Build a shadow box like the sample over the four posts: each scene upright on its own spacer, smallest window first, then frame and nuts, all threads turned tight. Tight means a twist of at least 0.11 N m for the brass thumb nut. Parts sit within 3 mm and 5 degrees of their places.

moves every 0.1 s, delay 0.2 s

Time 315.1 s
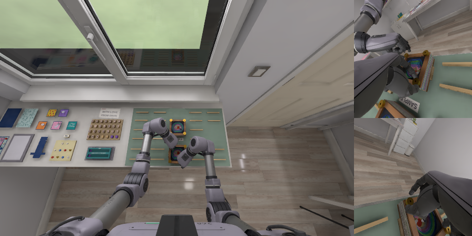C569 R512713254497600496432495427015t515525624i522567625m505543573r489540565l473538559e544652202 L489713282503600497432504573006t513468624i522439625m505456565r488458558l472461553e454650230 E500569

Rt501518496i499487495m500500498r500500498l500500499 Lt502492498i499507498
R500501502500502500500t503532488i498474487m500500497r500500497l500500497 Lt502494498i499505498
R499500504500503500500t505540481i497468481m500500497r500500497 Lt502495499i500503499m500500502r500500501l500501501
R499500504501510500500i498470482m500500497r500500497l500500498 Lt502496499i500502499m500501503r500501503l500501502
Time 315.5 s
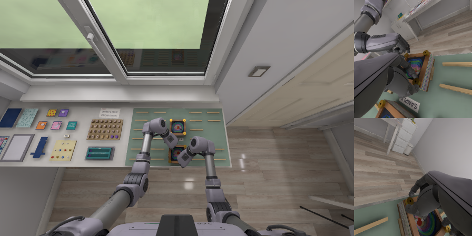C569 R512713255497600496430495428009t515527624i522559624m505543574r489540565l473538559e544652201 L489713282503600497432505573007t514469624i522439625m505455563r488458556l472460551e454650230 E500569

R499500504501519500500i497469482m500500497r500500497l500500498 Lm500501504l500501503
R499502503501530500500t505533485i498472485m500500497l500500498 Lt502494499i500503499r500501503l500501502
R499503503501539500500t504524490i498475487m500500497r500501497l500500498 Lt502490498i500505499r500500501
R500503504501544500500t505518493i499482491m500500497l500501498 Lt502488497i500508498m500500499r500499499l500500499
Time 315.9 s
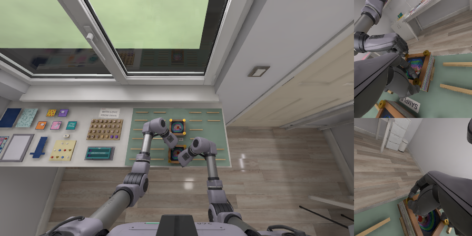C569 R513712255497600496421495439000t514537621i521557623m505543569r489541561l473538556e547653199 L489713282503600497432505573008t515470624i522439625m505456566r488458559l472461553e454650230 E500569

R500504504502545500500t506510497i499489495m500500497r500501497l500501498 Lm500500497r500499497l500499498
R501504504502546500500t506505499i500494498m500500497l500501498 Lt502491498i500505498
R501504503501544500500t505501500i500498499m500501498r500501498l500501498 Lt502493499i500503499m500499499
R502504502501545499500t505499501i500501501m500501498 Lt502495499i500502499m500500501r500500501
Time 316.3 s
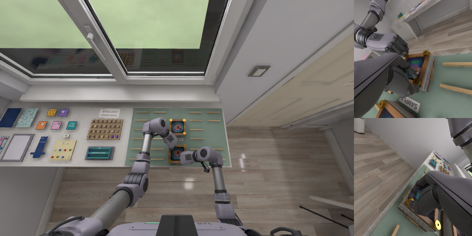C569 R513712255496600498400496494000t510538621i521555623m505543565r488542558l473539553e553650185 L489713282504600497432505573007t515470624i522440625m505456566r488458558l473461553e454650230 E500569

R502504500501544499500t505497501i500503501m500501499l500501499 Lt502496499m500500503r500501502l500501501
R502505498501536499500t505499501i500502501m500500501r500500501 Lt501497499i500502499m500501503r500501503l500501502
R501505497500526499500t504500501i500501501m500500501 Lm500500503r500501503l500501503
R500505498500514499500t504502500i500498500 Lt501494499i499505499
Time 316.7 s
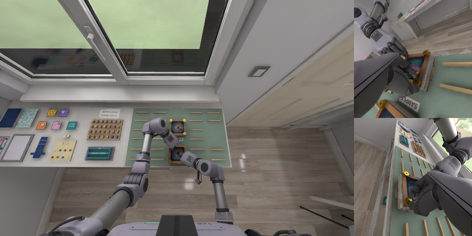C569 R513711256496600502416495555000t511536622i521555623m505544563r488542556l472540551e550644169 L489713282503600497432505573007t515469625i522438625m505456566r488458558l472461552e454650230 E500569

Rt504505499i499495498m500501499r500500499 Lt502490497i499509497m500500499r500500499l500499500
R500505498500501500500t504503499i500498499 Lt502486496i499512496m500500497r500499498l500499498
Rt504500500i500501500 Lt502488497i499510497r500499497
Rt504499501 Lt502489497i499509497m500500497l500499498
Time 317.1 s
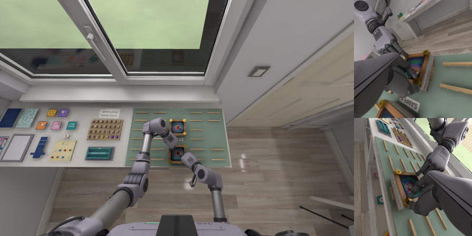C569 R513711256497600503432496573000t511537622i521555623m505545564r488542557l472540551e546641164 L489713282503600497432505573007t515469624i522439625m505456568r488459560l473461555e454650230 E500569

Ri500501501 Lt502492498i500507498
Rt504494502i501506502m500499503r500500502l500499502 Lt501497499i500502499m500500501r500500501l500500501
R500504498t503486502i501514502m500498507r500498506l501498505 L500499499t500501500i500499500
Rt503480502i502520502m500500508r500498508l501498506
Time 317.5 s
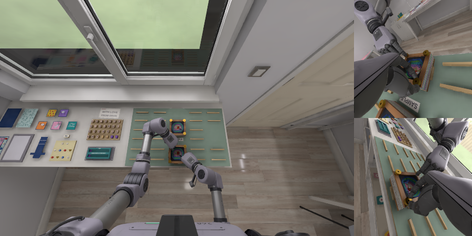C569 R513711256497600503432495573000t512537622i521555623m505545563r488542556l472540551e546641164 L489713282503600497432505573007t515469624i522439625m505456564r488458558l472460552e454650230 E500569

R500502497t503479502m500500506l500498506 L500497499t500501500
R500495496t503478503i501508501m500500505r500500505l500500504 L499491500t500501500i500499500
R502484500t501493501 L498484500t500503500i500497500
R507481501500497500500t499500500 L493481500500497500500t500507500i500493500m500500503r500501502l500501501
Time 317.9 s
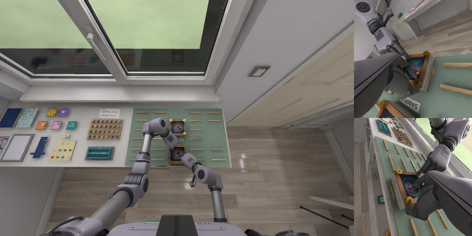C569 R513712255497600503432496573026t515519624i523574625m505544572r489540564l473537558e546641164 L489712281503600497432505573010t515471625i522437625m505456566r488458559l472460554e454650230 E500569

R513482500500494500500t499503500 L487482500500494500500t500509500i501490500m500501505r500501504l500502503
R516487500500489500500 L483488500500489500500t500509500i501490500m500500506r500501505l500501504
R517492500500484500500 L481492500500484500500m500500505r500501504l500501504
R518494501500482500500 L481494500499482500500r500501503
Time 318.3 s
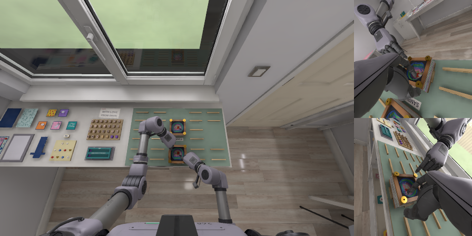C569 R517704255497600503428496569029t515516624i523576626m505544574r489541566l473538560e551641163 L485704282504600498428504569021t515479625i523429625m505457570r489459562l473462556e452650227 E500569

R518494501500482500500 L482494500499481500500
R518494501500481500500 L482495500500481500500m500500501r500500501
R518495500500481500500 L481495499500481500500
R517495500500482500500 L481495500500482500500
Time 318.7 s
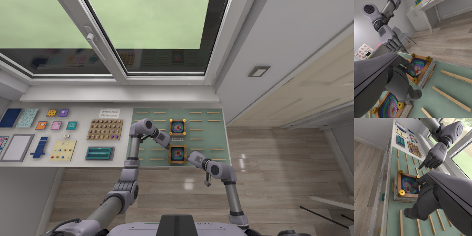C569 R525701256496600502412495547029t515516625i523576626m505544574r489541566l473538560e565644169 L477701282504600498412505547027t514483624i523424625m505457574r489460565l473462559e443652222 E500569

R518494500499482500500 L481495500500482500500
R518495500499482500500 L482495500500482500500
R517495500500482500500 L483495500500482500500
R514495500500484500500 L484495500501484500500
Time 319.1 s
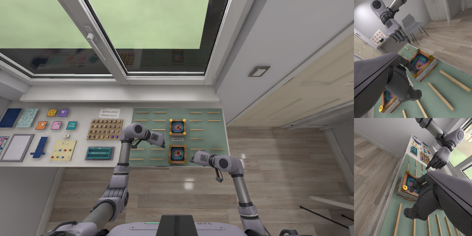C569 R532699256496600501403495522029t515516625i523576626m505544574r489541566l473538560e577645176 L469699282505600499403505522028t514483624i523424625m505457574r489460566l473462559e433652215 E500569

R512496500500487499500 L487496500501487500500
R507498501500493499500 L493498500
R503500500 L498500500500498500500
hold
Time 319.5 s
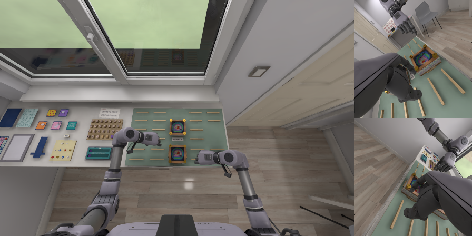C569 R538697256496600500400496501029t515516625i523576626m505544574r489541566l473538560e583645183 L463697282505600500400505501028t514483624i523424625m505457574r489460566l473462559e424651209 E500569

hold
hold
hold
hold
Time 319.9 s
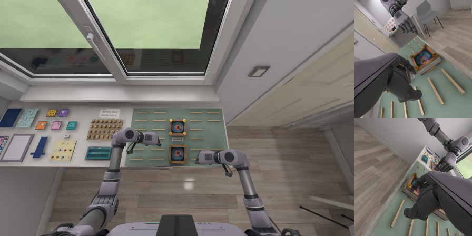C569 R538697256496600500400496500029t515516625i523576626m505544574r489541566l473538560e584645184 L463697282505600500400505500028t514483624i523424625m505457574r489460566l473462559e423651208 E500569

hold
hold
hold
hold
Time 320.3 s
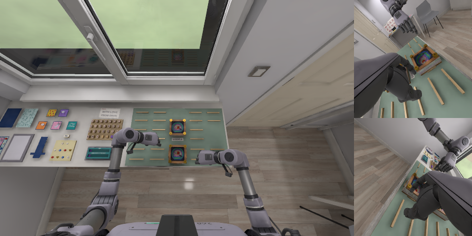C569 R538697256496600500400496500029t515516625i523576626m505544574r489541566l473538560e584645184 L463697282505600500400505500028t514483624i523424625m505457574r489460566l473462559e423651208 E500569

done
